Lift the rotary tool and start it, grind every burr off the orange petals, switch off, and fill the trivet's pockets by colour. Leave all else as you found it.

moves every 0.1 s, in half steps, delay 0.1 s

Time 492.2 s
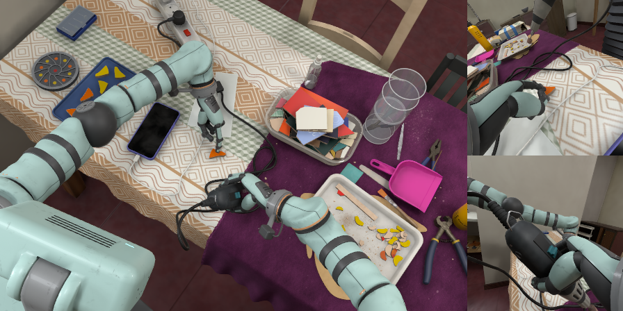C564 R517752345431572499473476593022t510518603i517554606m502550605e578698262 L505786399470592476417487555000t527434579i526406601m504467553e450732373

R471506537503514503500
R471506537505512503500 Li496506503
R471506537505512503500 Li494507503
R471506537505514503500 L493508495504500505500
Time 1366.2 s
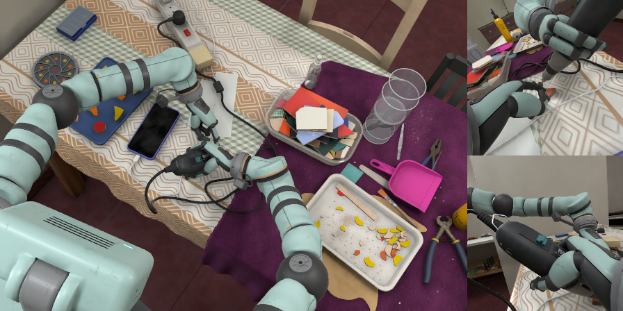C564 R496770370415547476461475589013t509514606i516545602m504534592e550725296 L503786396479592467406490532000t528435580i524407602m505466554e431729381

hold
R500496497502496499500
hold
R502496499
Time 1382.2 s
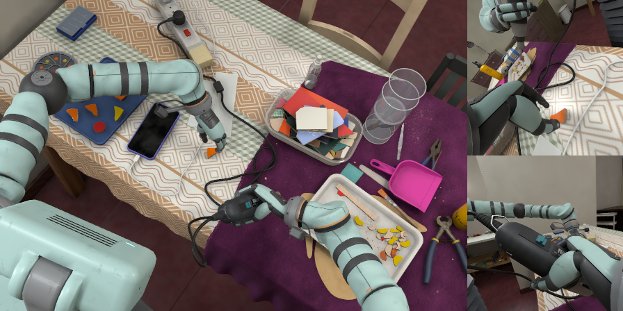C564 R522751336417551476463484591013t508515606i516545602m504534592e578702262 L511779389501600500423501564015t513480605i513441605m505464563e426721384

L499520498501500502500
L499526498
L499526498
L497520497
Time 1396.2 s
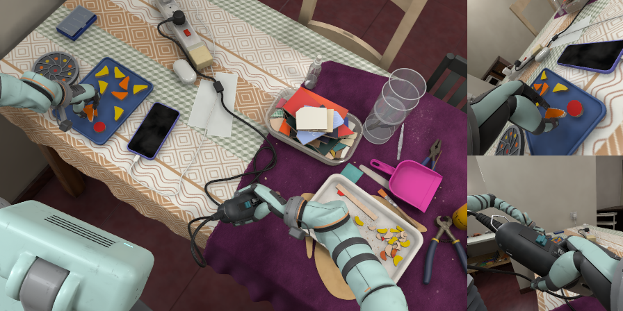C564 R522751336417551476463484592013t508515606i516545602m504534592e578702262 L442779408499600500431499427010t513477604i513445605m505463557e370695368

L608496466502526499500
L606496465500526500500
L608496466499526498500
L608498466500526497500
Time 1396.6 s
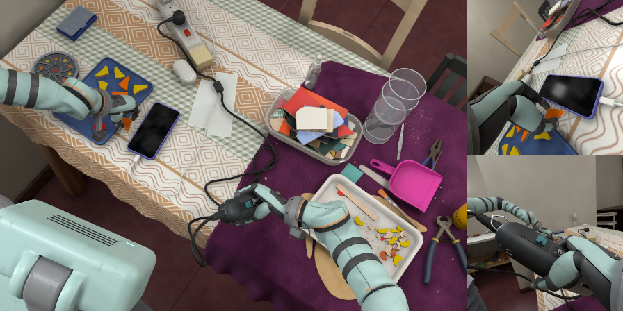C564 R522751336417551476463484592013t508515606i516545602m504534592e578702262 L463779402499600500420499440010t513477604i513445605m505463557e379702375

L608498466502526499500
L608496466500526500500
L608496466500526500500
L605498466502526499500e596520518
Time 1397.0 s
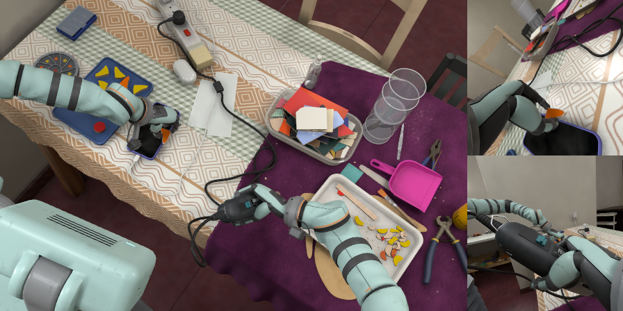C564 R522751336417551476463484592013t508515606i516545602m504534592e578702262 L487779395499600500409499458010t513477604i513445605m505463557e396709383

L603498467500524497500
L595500469500522497500
L567512477502516499500
L539524488502510499500
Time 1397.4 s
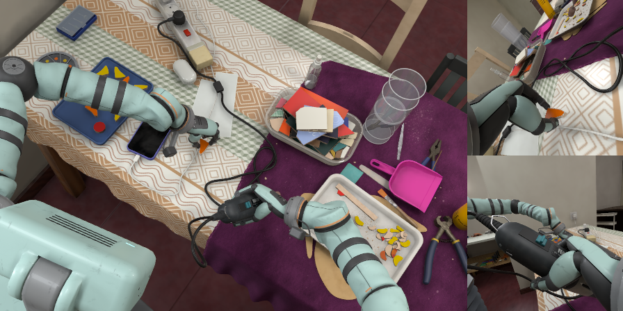C564 R522751336417551476463484591013t508515606i516545602m504534592e578702262 L509780388500600500403500475010t513477604i513445605m505463557e416713386

L518526493
L502522496499502498500
L496514498
L497506500
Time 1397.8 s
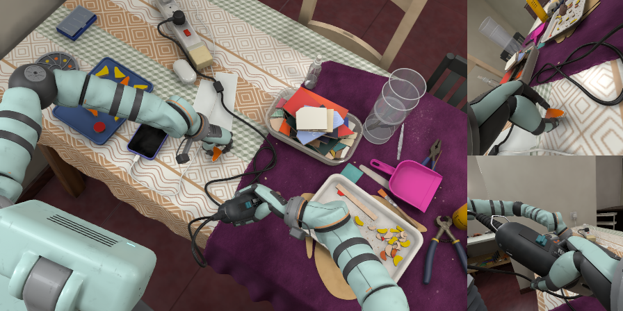C564 R522751336417551476463484591013t508515606i516545602m504534592e578702262 L515786387500600499402500480010t513477604i513445605m505463557e422718385

L499500498
hold
hold
hold
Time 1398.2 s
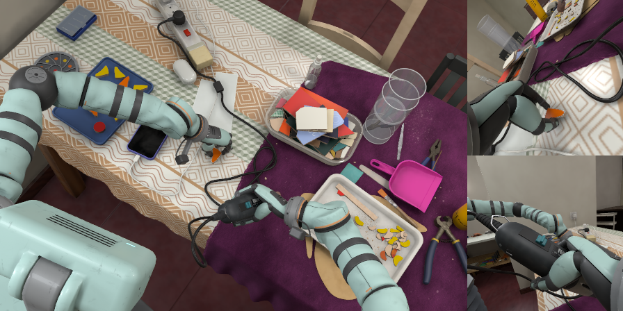C564 R522751336417551476463484592013t508515606i516545602m504534592e578702262 L515787387500600499402500480010t513477604i513445605m505463557e422719385

hold
hold
L497498500
hold
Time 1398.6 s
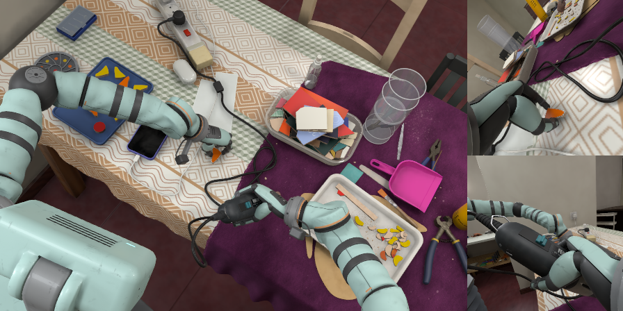C564 R522751336417551476463484591013t508515606i516545602m504534592e578702262 L515787387500600499402500480010t513477604i513445605m505463557e422719385

hold
hold
Lt500498500i500502500
Lt501500500i500501500
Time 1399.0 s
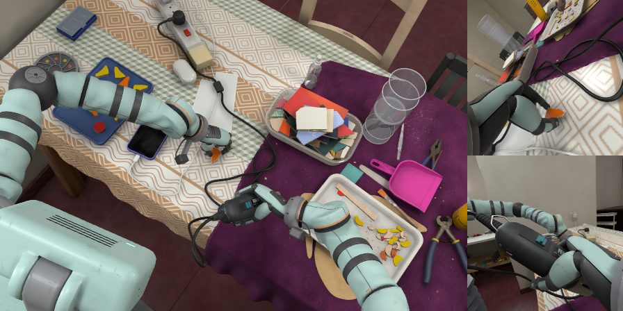C564 R522751336417551476463484591013t508515606i516545602m504534592e578702262 L515787387500600499402500480010t513477604i513445605m505463557e422719385

Lt500501500i500499500
Lt500502500i500498500
Lt500502500i500497500
Lt500502500
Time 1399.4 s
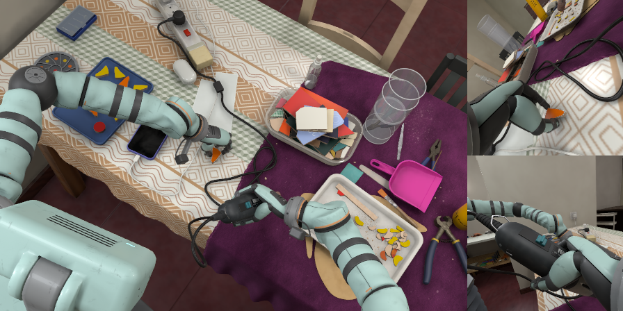C564 R522751336417551476463484591013t508515606i516545602m504534592e578702262 L515787387500600499402500480013t513479604i513444605m505463557e422719385

Lt500501500i500498500m500500502
Li500498500m500499503
Lm500499503
Lt500501500m500500502
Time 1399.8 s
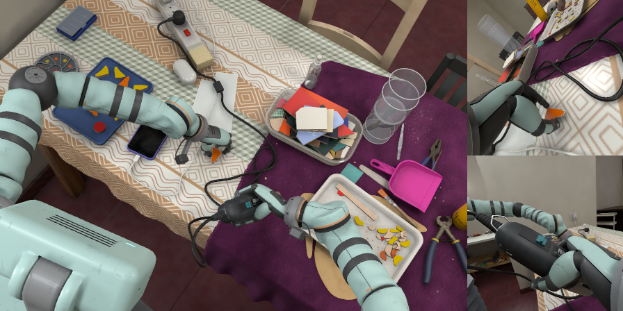C564 R522751336417551476463484591013t508515606i516545602m504534592e578702262 L515787387500600499402500480016t513480604i513441605m505463559e422719385

Lm500500502
hold
Lm500500502
hold
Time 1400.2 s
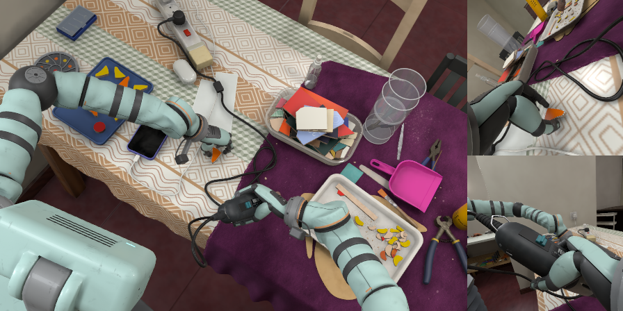C564 R522751336417551476463484591013t508515606i516545602m504534592e578702262 L515787387500600499402500480017t513481604i513440605m505463561e422719385

hold
L497486497
L497476497
L499474498
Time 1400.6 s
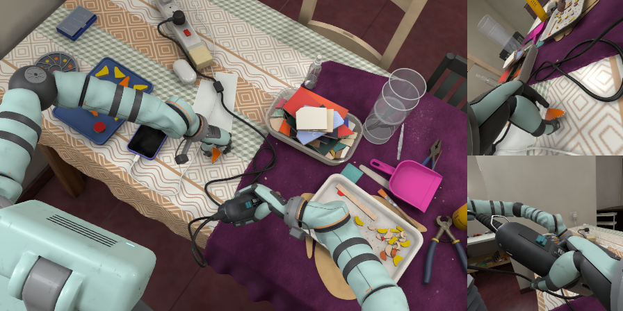C564 R522751336417551476463484592013t508515606i516545602m504534592e578702262 L515786387500600499402500480017t513481604i513440605m505463562e422718385

L500476497
L499484496
L497492497
hold
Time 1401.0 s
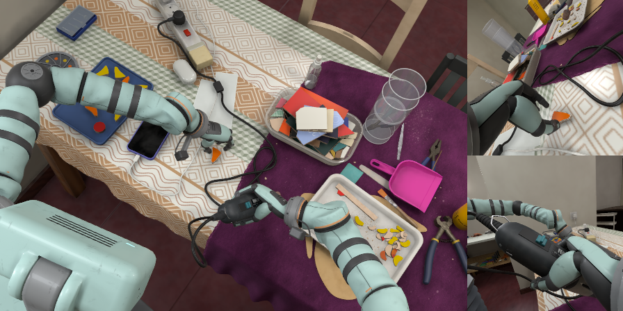C564 R522751336417551476463484591013t508515606i516545602m504534592e578702262 L515782387500600500402500480017t513481604i513440605m505463562e421716385

hold
hold
Lt513496500i500490500m500501504
Lt534479494i500471496m499492526
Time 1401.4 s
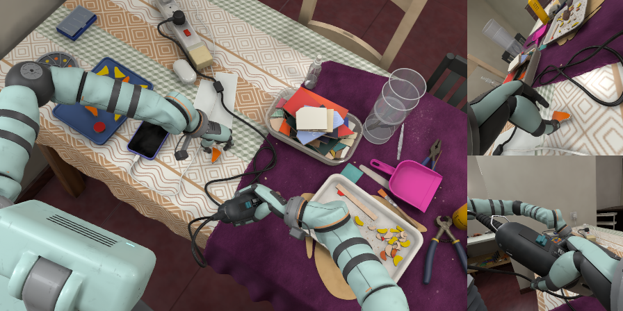C564 R522751336417551476463484591013t508515606i516545602m504534592e578702262 L515782387500600499402500480017t513481604i513440605m505463562e421716385

Lt542462481i504454487m497457543
Lt530449467i506455481m498419526
Lt502448462i507468480m500420499
Lt489464473i507485487
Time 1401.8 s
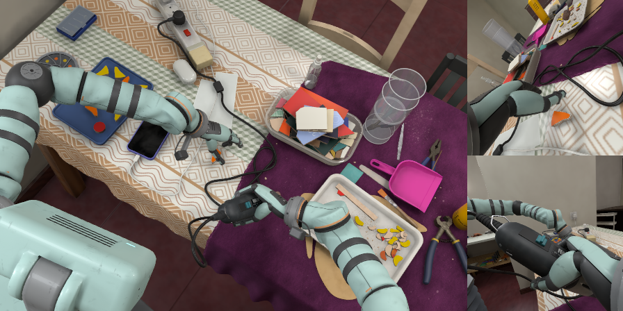C564 R522751336417551476463484591013t508515606i516545602m504534592e578702262 L515782387500600499402500480025t557448588i516396595m503424607e421716385

Lt491486490i504496496m501483488
Lt494498501i503503503m500500499
Lt496507509i502510510m500540516
Lt490512513i502520515m500580499
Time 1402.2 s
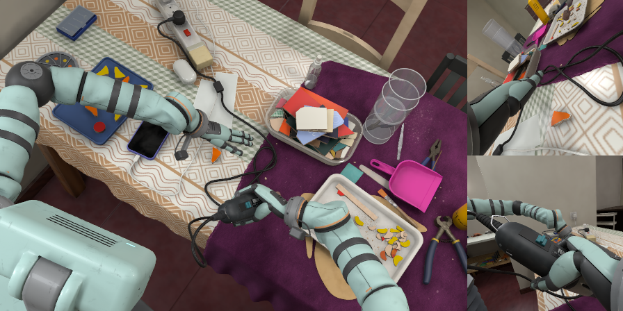C564 R522751336417551476463484591013t508515606i516545602m504534592e578702262 L515782387500600499402500480023t550415564i522383585m504376591e421716385

Lt483517513i502517512m501580465
Lt482513508i502510506m501549452
Lt489508503i500509504
Lt494504501m500502488
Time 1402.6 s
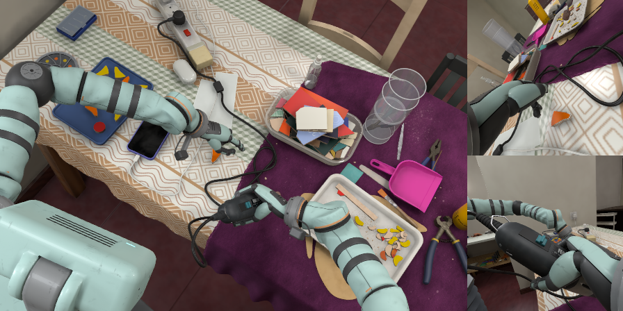C564 R522751336417551476463484591013t508515606i516545602m504534592e578702262 L515782387500600499402500480000t530431579i525402599m505466564e421716385

Lt499503501m500500494
Lm500499495
L493496501497506503500t500501500
L488496505491514505500
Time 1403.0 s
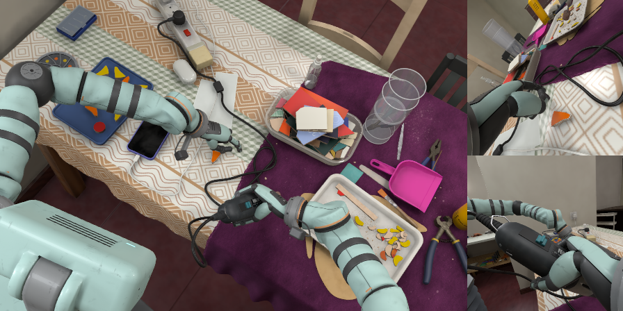C564 R522751336417551476463484591013t508515606i516545602m504534592e578702262 L515782387500600499402500481000t528434579i524408602m504466554e421716385

L479496512485524507500
L473496520479534512500
L468496522475542514500
L469494519471544512500
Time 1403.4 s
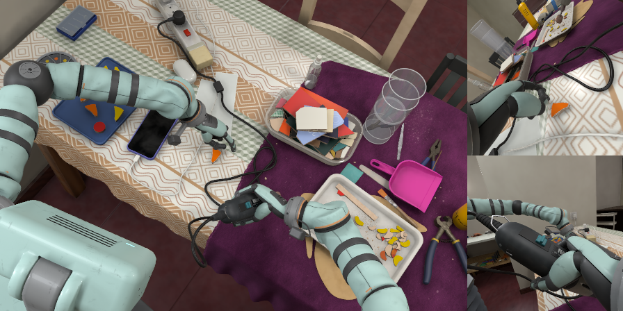C564 R522751336417551476463484592013t508515606i516545602m504534592e578702262 L510782391490599487400491502000t528434579i524408602m504466554e422717385

L470494517471544512500
L473494515475540511500
L479496510481530508500
L485496504490520506500
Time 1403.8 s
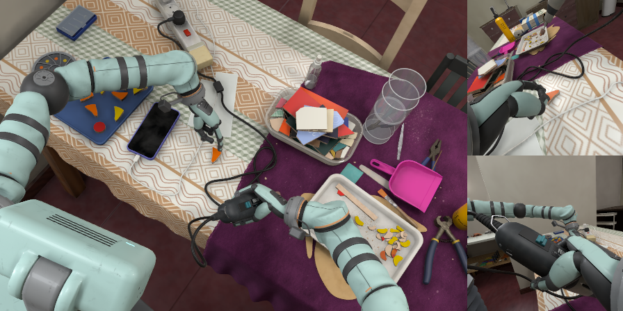C564 R522751336417551476463484592013t508515606i516545602m504534592e578702262 L504782394478594474406487532000t528434579i524408602m504466554e428721384

L490496501495510504500
hold
hold
hold
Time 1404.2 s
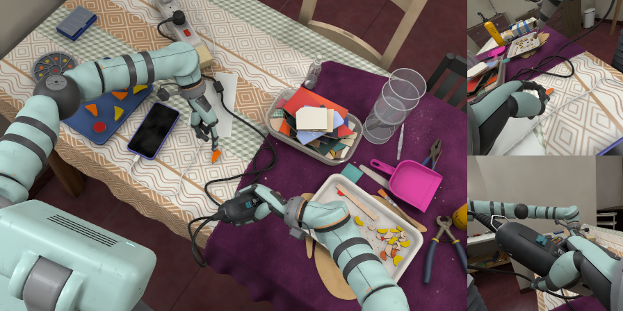C564 R522751336417551476463484591013t508515606i516545602m504534592e578702262 L502782395473592471410486541000t528434579i524408602m504466554e433722383

hold
hold
hold
R494496502502502499500 L499504498500498500500
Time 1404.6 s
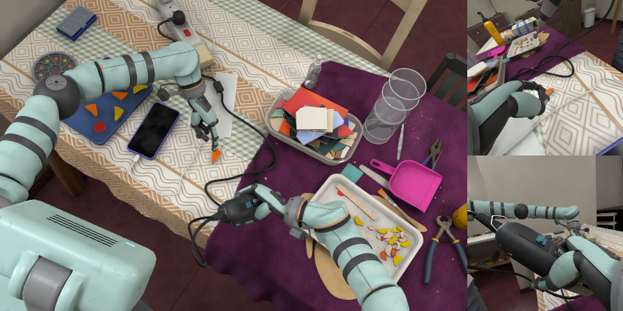C564 R522751336417551476463484592013t508515606i516545602m504534592e578702262 L502782395473592471410486541000t528434579i524408602m504466554e433722383

R488498508502504499500 L499512498e510522494
R477500517501508502500 L499516496e509526492
R470502523501510502500 L499516496501498502500e509522492
R464504525503512500500 L499512498
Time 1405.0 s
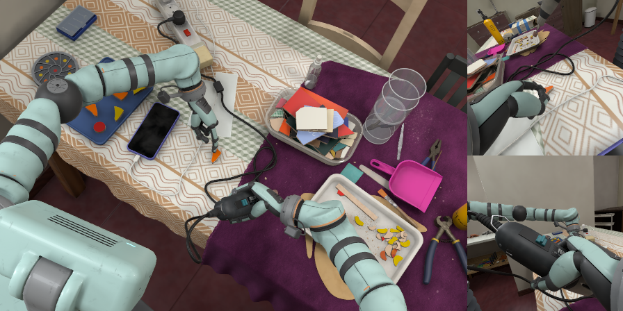C564 R520752339416550479466483593013t508515606i516545602m504534592e578703263 L502785395473592471410486540000t528434579i524408602m504466554e433725382

R462504527504512502500 L497512497
R464506528504512502500 L498514494
R466508528503512500500 L498516494
R465506530503512500500 Li497502501
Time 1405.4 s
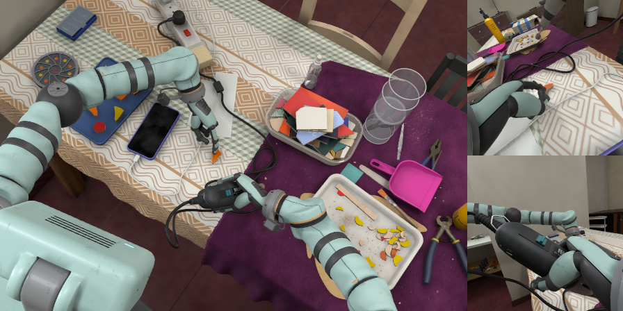C564 R512754345414549487474480595013t508515606i516545602m504534592e576707267 L502786395474592470409487539000t528434579i526406601m504466554e433727382

R465504530504514502500 L497510497i496504502
R465504530504514502500
R464504528503512500500 Li495507503
R464506528503512500500 Li494506503
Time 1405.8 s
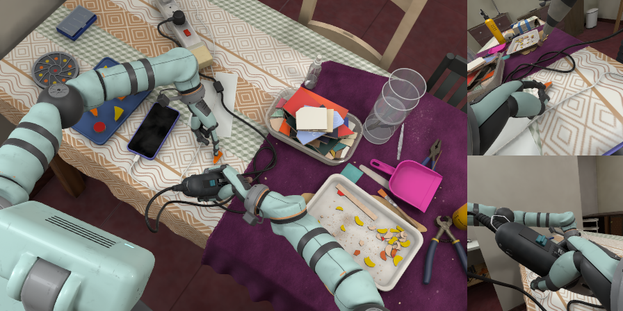C564 R504756352412548496483478596013t508515606i516545602m504534592e574713271 L502787395475592470409488539000t528434579i529403599m504466554e433728381

R464504528504514502500 Li493507503
R465504527504514502500 Li493509504
R468504524503512500500 Li492509504
R476506521501508502500 Li492509504
